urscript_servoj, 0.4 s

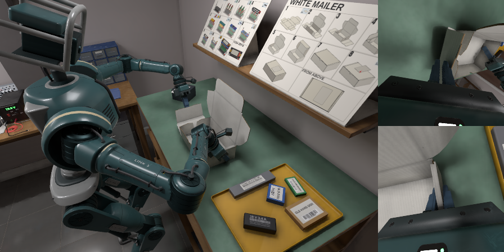R joints 70 47 -90 106 42 -66 70, 531 -191 28, 53 1 -85, 0 -100 0, 12. L joints 78 48 -85 91 106 -66 37, 501 149 98, 1 -51 -86, -1 -86 51, 8. Torso joints 367. Base. Camera 177 -742 703, 27 75 -61, 92 -39 -8
servoj([1.2204, 0.8142, -1.5753, 1.8522, 0.7395, -1.1504, 1.2233]) # right
rq_move(227) # right
servoj([1.3685, 0.8338, -1.4888, 1.5914, 1.8475, -1.1487, 0.6471]) # left
rq_move(237) # left
set_torso([0.367])
set_base([0.000, 0.000, 0.0000])

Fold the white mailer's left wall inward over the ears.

servoj([1.2123, 0.8157, -1.5807, 1.8486, 0.7247, -1.1400, 1.2268]) # right
rq_move(228) # right
servoj([1.4524, 0.7042, -1.5342, 1.7212, 1.5535, -1.0529, 0.9351]) # left
rq_move(177) # left
set_base([0.000, 0.000, 0.0004])
